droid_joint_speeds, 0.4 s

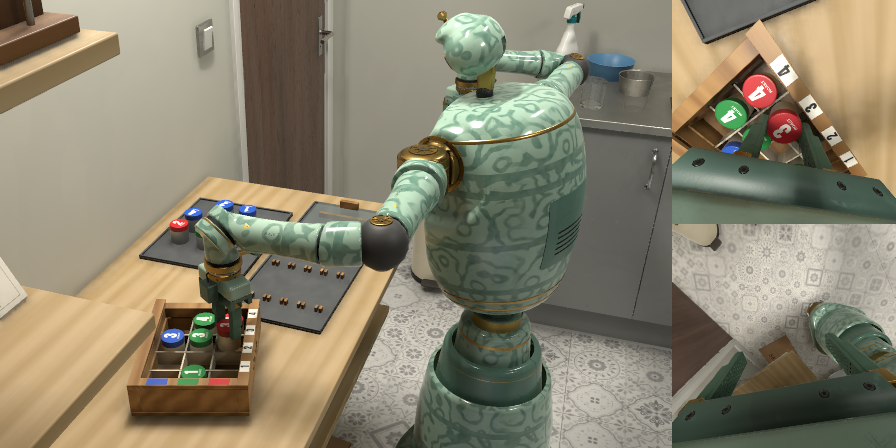R joints 123 86 -102 135 -122 119 -77, 341 -353 990, 0 0 -100, -100 8 0, 110. L joints 97 117 -89 95 125 -105 -89, 230 665 933, 0 0 -100, -98 19 0, 43. Torso joints 269. Base. Camera -695 1463 1820, 56 -68 -48, -77 -64 1

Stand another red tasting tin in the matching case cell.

[0.00, 0.00, 0.00, 0.00, 0.00, 0.00, 0.00, 0.00, 0.02, -0.02, -0.18, -0.02, -0.11, 0.21, -0.11, 0.52, 0.000, 0.000, 0.000, 0.000]
